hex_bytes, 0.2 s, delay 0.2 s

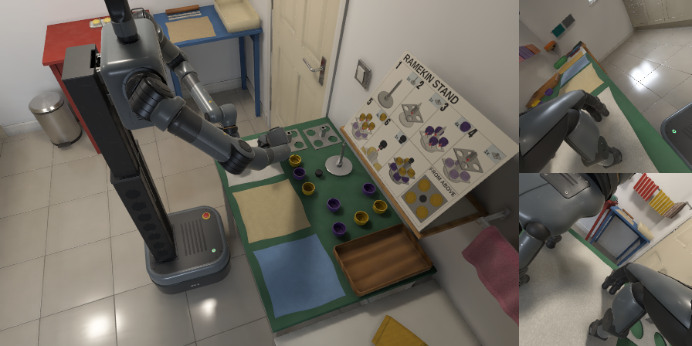R 11 1129 1064, 1 100 1, -31 0 95, 62, tips 17 7 124, 27 86 125, 6 86 125, -16 86 121. L -137 1132 1014, 0 100 -1, -29 0 96, 62, tips 17 -7 124, 27 -85 125, 6 -86 124, -16 -86 121. Base. Camera 1148, -1 77 64, 100 1 0

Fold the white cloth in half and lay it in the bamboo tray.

8018018098008008005A38008008008008008008008008008008008008008008008008008005688008008007FC7F27FF800800800800800800800800800
